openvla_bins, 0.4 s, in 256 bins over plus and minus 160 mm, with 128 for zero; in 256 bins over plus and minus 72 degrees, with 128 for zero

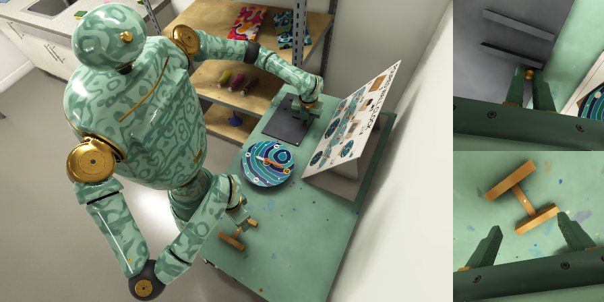R 31 214 835, 16 55 82, -60 -60 53, 80. L 330 -116 1087, 18 55 82, 88 29 -39, 13. Base. Camera 903, -18 -55 -82

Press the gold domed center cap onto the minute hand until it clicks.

128 128 128 128 128 128 186 127 126 124 128 128 128 0 128 128 128
